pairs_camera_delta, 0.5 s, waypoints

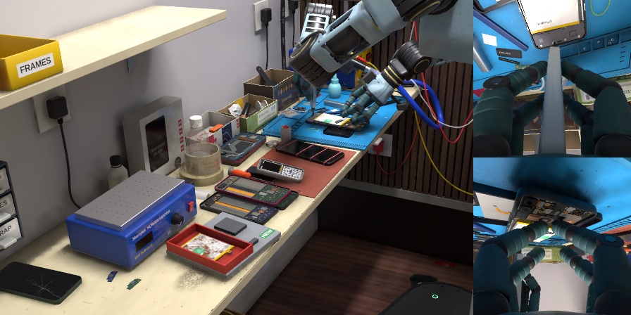R 305 -113 1647, -67 65 36, -7 43 -90, 2, tips 17 -11 129, 19 7 127, -19 17 131, -19 -16 131. L 199 -183 1712, -6 83 56, -73 34 -59, 7, tips 18 13 131, 19 -10 131, -19 -3 129, -19 7 131. Base. Camera 645, -5 -91 -42

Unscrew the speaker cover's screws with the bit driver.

R: position x=+0 y=+7 z=+5 rotation rx=-0.2 ry=+0.2 rz=-0.3 grip=+16 thumb thumb_x=+1 thumb_y=-6 thumb_z=+3 index index_x=+0 index_y=+9 index_z=+4 middle middle_x=+0 middle_y=+0 middle_z=+0 ring ring_x=+0 ring_y=+1 ring_z=+0 | L: position x=+15 y=-5 z=+0 rotation rx=+3.0 ry=+49.5 rz=+23.2 grip=-7 thumb thumb_x=+0 thumb_y=-15 thumb_z=-7 index index_x=-2 index_y=+25 index_z=-14 middle middle_x=+0 middle_y=+18 middle_z=-11 ring ring_x=+0 ring_y=-22 ring_z=-12 | base forward=+0 left=+0 turn_left=+0.0
